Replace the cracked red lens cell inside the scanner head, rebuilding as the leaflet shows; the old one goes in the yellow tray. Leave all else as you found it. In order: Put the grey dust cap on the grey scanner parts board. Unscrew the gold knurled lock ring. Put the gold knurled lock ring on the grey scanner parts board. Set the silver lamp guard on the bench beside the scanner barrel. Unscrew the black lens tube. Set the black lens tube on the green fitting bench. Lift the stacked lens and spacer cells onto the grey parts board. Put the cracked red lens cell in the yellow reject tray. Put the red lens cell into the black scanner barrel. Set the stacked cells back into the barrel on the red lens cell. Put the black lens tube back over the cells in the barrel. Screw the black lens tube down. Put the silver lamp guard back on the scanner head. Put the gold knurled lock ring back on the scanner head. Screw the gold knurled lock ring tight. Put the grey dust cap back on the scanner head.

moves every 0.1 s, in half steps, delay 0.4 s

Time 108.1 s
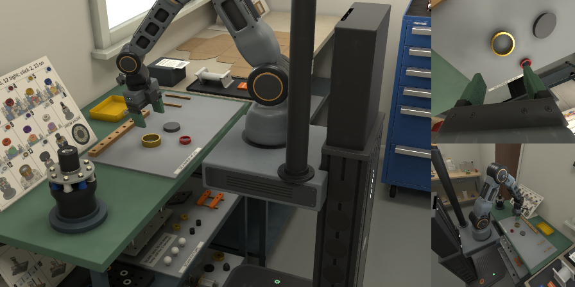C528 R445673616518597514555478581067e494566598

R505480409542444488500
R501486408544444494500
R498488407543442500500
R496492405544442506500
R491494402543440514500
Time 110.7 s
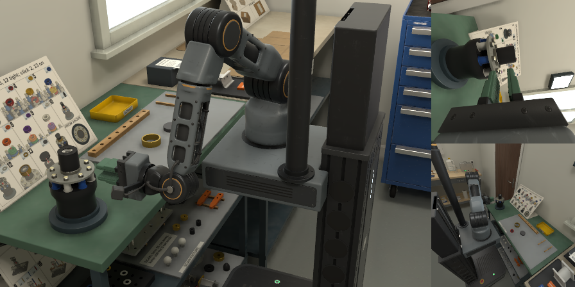C528 R427662526408499538501400500019e495587537

R468538512500500498500
R465530511
R475512509
R483502509
R487500507
R493500503
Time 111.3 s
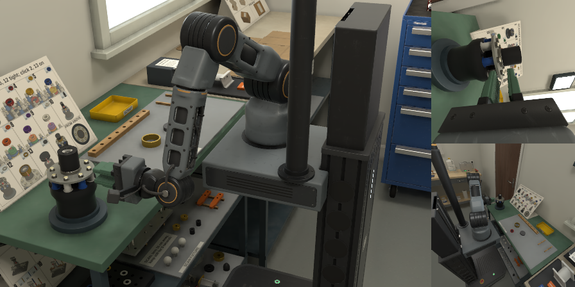C528 R423667527408499538501400500019e491590537

hold
hold
R500500500500500500482
hold
hold
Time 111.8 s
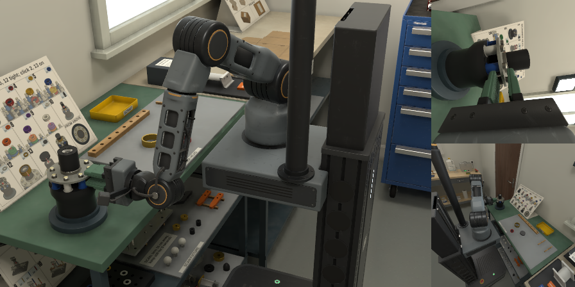C528 R419668529408500538501400500019e488592538

hold
hold
hold
hold
hold
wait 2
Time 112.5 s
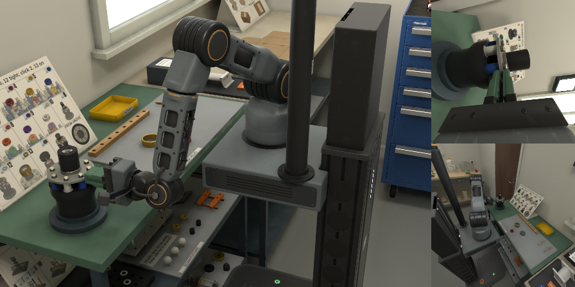C528 R419668529408500538501400500005e488592538

R502500500
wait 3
R500486500
R500472500
R500454500
R500444500
R500438500
R500442500
R500464500
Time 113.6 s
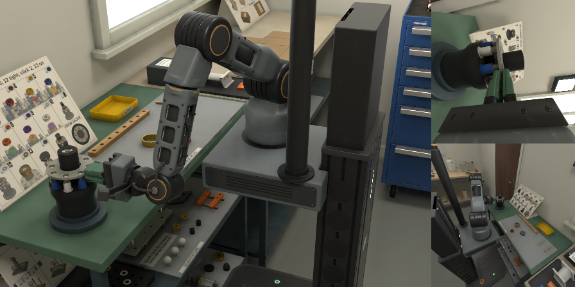C528 R419664529408500538500400500005e489590539

hold
R500498500
hold
hold
R500498500
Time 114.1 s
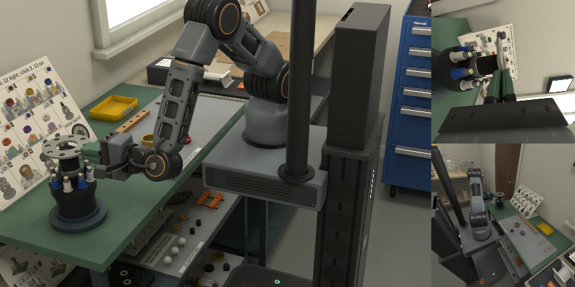C528 R419651529408500538500400500005e494580545

R502492500
R513470506
R531452510
R557460520
R579480528500502502500
R589508530
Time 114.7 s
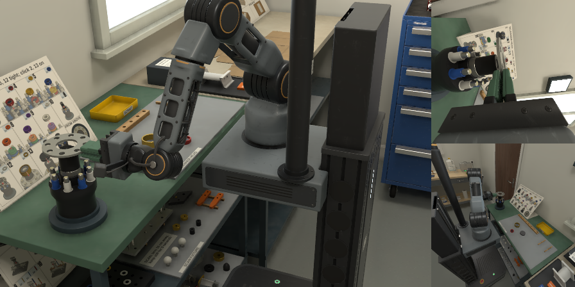C528 R419650529408500538500400500005e495580545

R590536532
R579562530500502500500
R566578526
R555588520
R544598516
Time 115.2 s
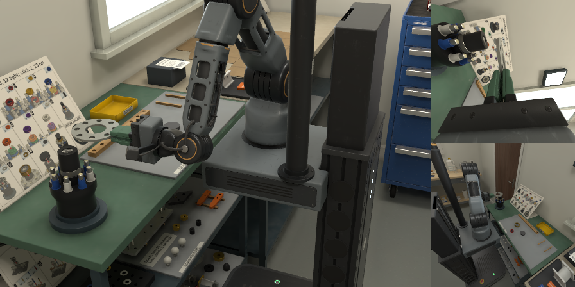C528 R438645535408499538501400501005e505571550

R533602512500502500500
R524604508
R516606507
R509604504
R505594503500500500500
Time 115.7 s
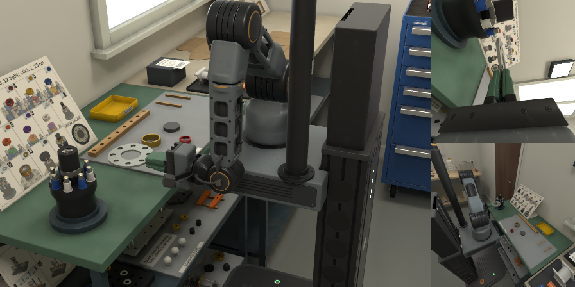C528 R454668541408499539501400501005e506583535

R502578502
R500552502
R500530500
R500512500
R500502500
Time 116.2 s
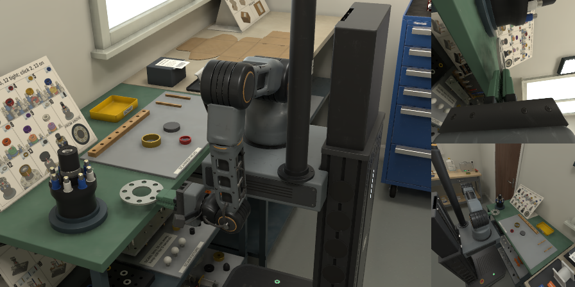C528 R457696542408499540501400500005e502610520

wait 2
R500502500
R500504500
hold
R500504500
hold
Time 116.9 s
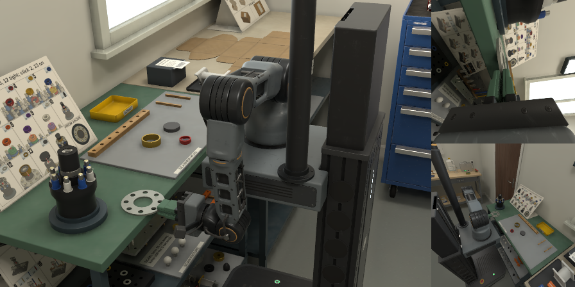C528 R457702542408500540501400501005e501618517

hold
R500502500
R500500500500500498513
hold
hold
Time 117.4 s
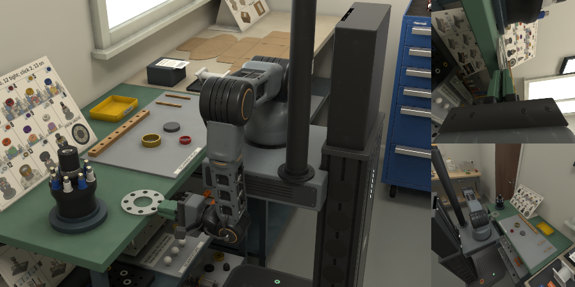C528 R457702542408498540502400500005e501619517

hold
hold
hold
hold
hold
R519500492
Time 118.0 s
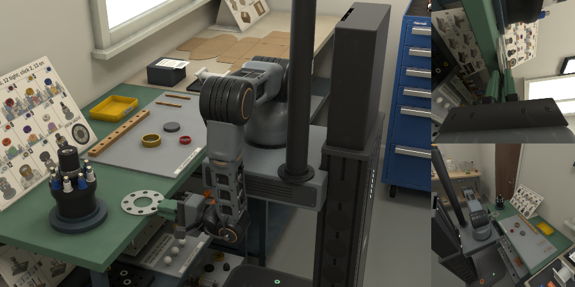C528 R457702542408499540501400500014e501618517

R540498484496502501500
R549484480485512505500
R545466481470524512500
R539440480453538521500
R529418480441550530539
R507408484432560537500
